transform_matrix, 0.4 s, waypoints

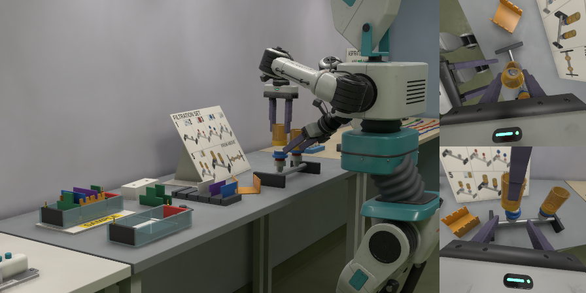R 409 -98 919, 80 -17 -57, -21 -98 0, 78. L 473 -100 986, 0 0 -100, 99 -13 0, 57. Base. Camera -700 1898 1281, 58 -80 -15, -81 -59 0
right matrix: 0.557 -0.210 0.803 0.409 -0.118 -0.978 -0.174 -0.098 0.822 0.002 -0.570 0.919; gripper: 0.078
left matrix: 0.128 0.992 0.002 0.473 0.992 -0.128 0.005 -0.100 0.005 0.001 -1.000 0.986; gripper: 0.057
base: 0.000 0.000 0.000

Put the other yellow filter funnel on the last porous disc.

right matrix: 0.561 -0.209 0.801 0.449 -0.119 -0.978 -0.172 -0.107 0.820 0.001 -0.573 0.891
left matrix: 0.129 0.992 0.002 0.477 0.992 -0.129 0.005 -0.112 0.005 0.001 -1.000 0.971; gripper: 0.053
